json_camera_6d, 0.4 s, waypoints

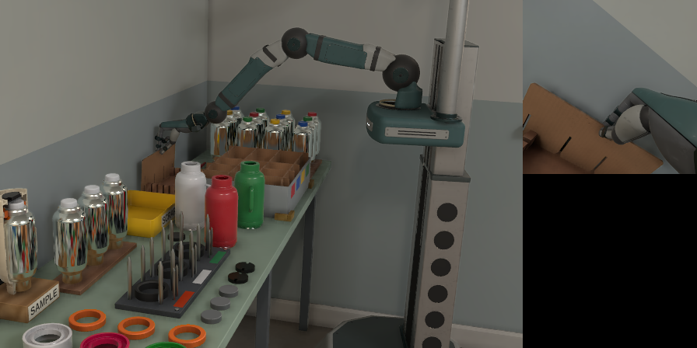R -347 -85 2337, -46 86 24, -84 -50 20, 0, tips 15 39 125, 17 53 126, 6 44 73. Base. Camera 689, 4 -96 -27
{"arm": {"position": [-0.347, -0.085, 2.337], "rotation": [-0.290, 0.109, -0.951, -0.841, -0.503, 0.199], "gripper": 0.000, "thumb": [0.015, 0.039, 0.125], "index": [0.017, 0.053, 0.126], "middle": [0.006, 0.044, 0.073]}, "base": [0.000, 0.000, 0.000]}

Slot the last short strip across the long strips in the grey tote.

{"arm": {"position": [-0.342, -0.130, 2.323], "rotation": [-0.294, 0.114, -0.949, -0.854, -0.478, 0.207], "gripper": 0.000, "thumb": [0.020, 0.071, 0.108], "index": [0.023, 0.021, 0.106], "middle": [0.006, 0.044, 0.069]}, "base": [0.000, 0.000, 0.000]}
